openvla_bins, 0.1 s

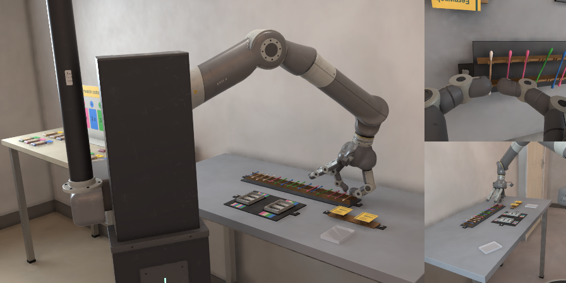R 438 162 1487, -13 90 41, -70 -38 61, 6, tips 0 -17 157, 30 121 160, 0 12 159, -30 125 157. Base. Camera 580, -5 -97 -24

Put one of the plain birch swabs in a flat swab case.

128 129 128 128 128 128 12 128 128 128 128 128 128 128 128 128 128 128 128 128 128 128
